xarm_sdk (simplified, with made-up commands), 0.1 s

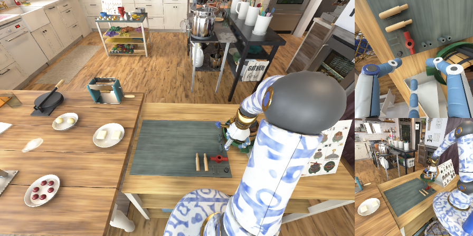R 427 -105 171, 2 -1 -100, 67 -74 2, 58, tips 0 -37 146, 33 19 146, -32 19 147. Base. Camera 20 153 795, 68 1 -74, 2 -100 0
arm.set_servo_cartesian([426.9, -104.9, 171.3, 179.0, -0.5, 42.1])
arm.set_gripper_position(350)
arm.move_thumb(0.0, -37.2, 146.5)
arm.move_index(32.5, 18.6, 146.5)
arm.move_middle(-31.9, 18.6, 146.6)
base.move(0.0, 0.0, 0.0)

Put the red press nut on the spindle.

arm.set_servo_cartesian([421.6, -90.9, 158.1, 179.4, -0.1, 58.1])
arm.set_gripper_position(354)
arm.move_thumb(0.0, -36.9, 146.4)
arm.move_index(32.5, 18.5, 146.5)
arm.move_middle(-31.6, 18.8, 146.7)
